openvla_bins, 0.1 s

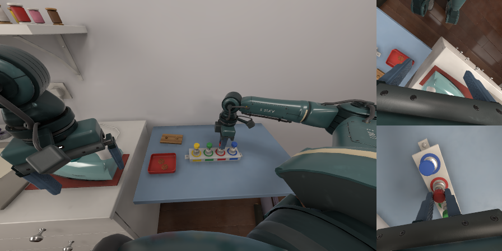R 155 83 572, 0 80 61, -8 60 -79, 24. L -215 107 275, 0 80 61, -88 29 -38, 110. Base. Camera 499, 0 -80 -61

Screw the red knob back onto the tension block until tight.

128 128 128 128 129 129 36 128 128 128 128 128 128 255 128 128 128
